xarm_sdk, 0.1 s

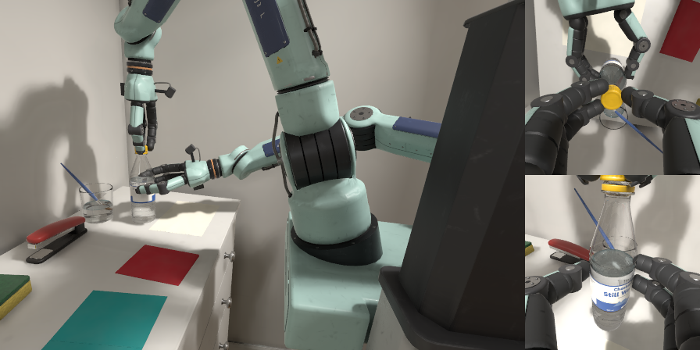R 253 654 959, -33 91 -24, 94 34 0, 52, tips 0 -39 176, 15 36 177, -15 36 178. L 249 658 1072, 0 0 -100, -97 -24 0, 18, tips 0 23 176, 15 -14 176, -15 -22 177. Camera -444 293 1237, 95 5 -29, 8 -99 9
right.set_servo_cartesian([253.0, 654.4, 958.7, -179.2, -76.0, 109.1])
right.set_gripper_position(289)
right.move_thumb(0.0, -38.6, 176.2)
right.move_index(15.2, 35.6, 177.4)
right.move_middle(-15.2, 35.5, 177.8)
left.set_servo_cartesian([249.5, 658.3, 1072.2, -179.9, 0.2, -76.2])
left.set_gripper_position(101)
left.move_thumb(0.0, 22.6, 175.9)
left.move_index(15.2, -14.0, 176.4)
left.move_middle(-15.2, -21.9, 177.3)

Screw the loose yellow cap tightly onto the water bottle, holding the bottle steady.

right.set_servo_cartesian([253.0, 654.9, 958.5, -179.4, -75.9, 109.4])
right.set_gripper_position(207)
right.move_thumb(0.0, -16.9, 170.4)
right.move_index(15.2, 19.6, 173.7)
right.move_middle(-15.2, 19.1, 173.9)
left.set_servo_cartesian([248.5, 658.7, 1071.0, -179.9, 0.1, -97.2])
left.set_gripper_position(19)
left.move_thumb(0.0, 2.5, 168.0)
left.move_index(15.2, -2.5, 171.5)
left.move_middle(-15.2, -4.4, 170.7)
